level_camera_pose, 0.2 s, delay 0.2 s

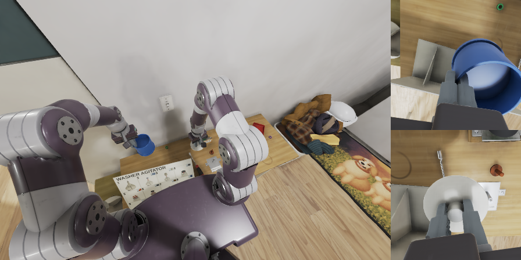R 13 718 399, 0 100 1, 86 -1 51, 21. L -315 587 321, 0 100 1, 93 0 37, 4. Base. Camera 949, 0 82 57, 100 0 0
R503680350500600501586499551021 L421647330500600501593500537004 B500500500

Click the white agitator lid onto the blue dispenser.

R482668345499600500583500556015 L421647330500600501593499537000
